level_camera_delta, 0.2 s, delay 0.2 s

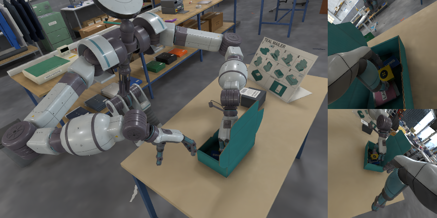R -68 680 575, 3 100 -9, 95 0 30, 119, tips 21 -14 152, 30 130 153, 6 130 155. L 176 833 720, 8 100 -4, 33 1 94, 49, tips 21 -19 153, 30 -89 154, 6 -89 154. Base. Camera 1673, -10 60 80, 99 17 0

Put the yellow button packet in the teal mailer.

R500500500t500500500i500500500m500500500 L500500500500500500499t500501500i500499500m500499500 B500500500
